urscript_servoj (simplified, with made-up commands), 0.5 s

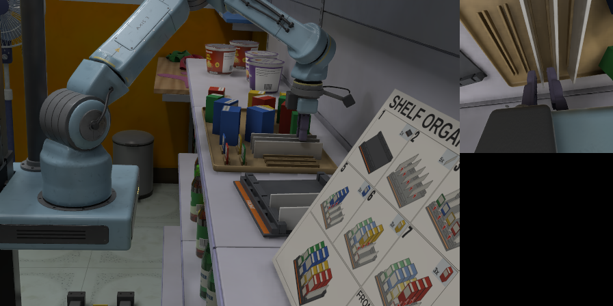R joints -44 44 -68 103 23 78 119, 550 8 64, 0 0 -100, 0 100 0, 16. Torso joints 541. Base. Camera 251 -1193 413, 11 94 -31, 99 -10 6
servoj([-0.7739, 0.7705, -1.1893, 1.7913, 0.4045, 1.3575, 2.0793])
rq_move(198)
set_torso([0.541])
set_base([0.000, 0.000, 0.0000])

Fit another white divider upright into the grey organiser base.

servoj([-0.7670, 0.7980, -1.1692, 1.8152, 0.4553, 1.3154, 2.0701])
